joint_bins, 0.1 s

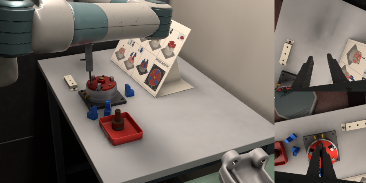R joints 80 -3 -92 95 -101 89 130, 475 157 145, 0 0 -100, 52 85 0, 4. L joints 82 54 -91 93 85 -83 -32, 629 379 148, 0 0 -100, 95 30 0, 39. Torso joints 837. Base. Camera -148 -961 735, 53 70 -48, 80 -60 1

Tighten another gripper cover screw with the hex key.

130 128 126 128 130 126 86 0 128 128 128 128 128 128 128 78 128 128 128 128
